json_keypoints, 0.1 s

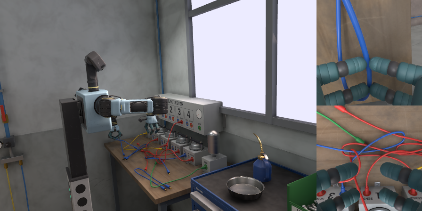R 399 -42 201, -1 0 -100, 1 100 0, 23, tips 18 -20 109, 19 20 109, -19 20 109, -19 -20 109. L 282 493 49, -1 -1 -100, -98 21 1, 1, tips 19 7 109, 19 -10 109, -19 -8 108, -19 8 109. Base. Camera -235 -1498 674, 42 89 -17, 89 -44 -7
{"right": {"points": [400.5, -41.9, 321.2, 399.3, -63.9, 201.3, 399.6, -20.7, 201.1], "thumb": [18.5, -19.6, 109.3], "index": [18.6, 19.8, 109.0], "middle": [-18.6, 19.6, 109.1], "ring": [-18.6, -19.6, 108.9]}, "left": {"points": [283.5, 494.3, 168.6, 272.0, 495.1, 48.7, 292.9, 490.6, 48.6], "thumb": [18.7, 7.2, 109.1], "index": [18.6, -10.5, 109.0], "middle": [-18.6, -7.9, 108.4], "ring": [-18.6, 7.8, 108.5]}, "base": [0.0, 0.0, 0.000]}

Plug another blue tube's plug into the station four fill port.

{"right": {"points": [400.3, -42.0, 321.2, 399.1, -64.0, 201.3, 399.4, -21.0, 201.1], "thumb": [18.5, -19.5, 109.3], "index": [18.6, 20.4, 109.2], "middle": [-18.6, 19.5, 109.2], "ring": [-18.6, -20.1, 109.0]}, "left": {"points": [273.6, 516.5, 126.7, 263.7, 518.2, 6.7, 283.2, 513.7, 6.7], "thumb": [18.9, 2.5, 106.0], "index": [18.6, -3.0, 104.2], "middle": [-18.6, -1.7, 104.0], "ring": [-18.6, 1.0, 104.1]}, "base": [0.1, 0.0, 0.000]}
